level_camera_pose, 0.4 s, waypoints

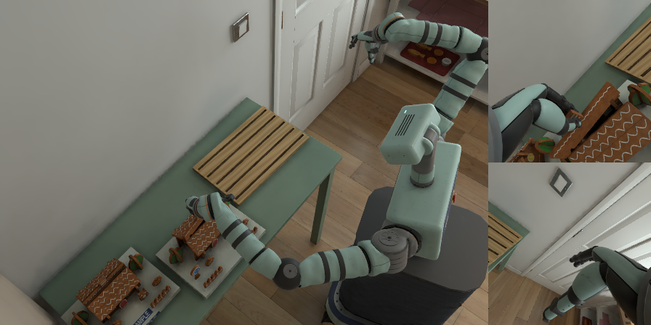R 364 1253 1283, 0 100 0, -59 0 80, 81, tips 13 -10 103, 18 89 104, 3 90 105. L -206 1445 766, 1 100 1, 77 0 -64, 3, tips 13 -29 105, 17 -46 106, 4 -45 106. Base. Camera 1647, -3 83 55, 100 4 0
R591813571500600500441500580081t500500500i500500500m500500500 L448861441501600501577500436003t500500500i500500500m500500500 B500500500

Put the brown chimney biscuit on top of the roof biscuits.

L449864442501600500577500436000t501489496i500507498m500505498
